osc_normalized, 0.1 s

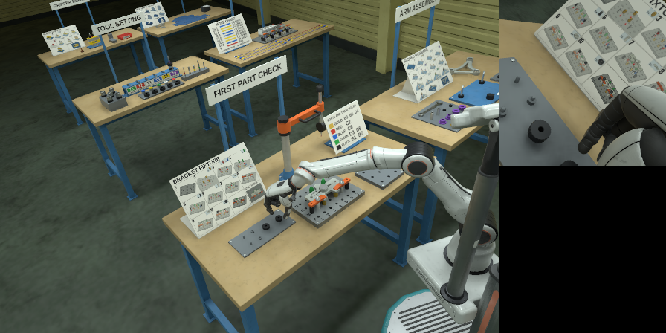R 505 636 53, 2 3 -100, 70 71 4, 29, tips 21 31 177, 22 101 178, 9 62 105, -14 57 94, -31 55 85. Base. Camera -709 918 1211, 81 -13 -57, -25 -96 -14

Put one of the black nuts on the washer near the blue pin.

[0.000, -0.001, -0.018, 0.000, 0.000, 0.000, 0.57, 0.000, 0.000, 0.000, 0.000, 0.000, 0.000, 0.000, 0.000, 0.000, 0.000, 0.000, 0.000, 0.000, 0.000, 0.000, 0.000, 0.000, 0.000]
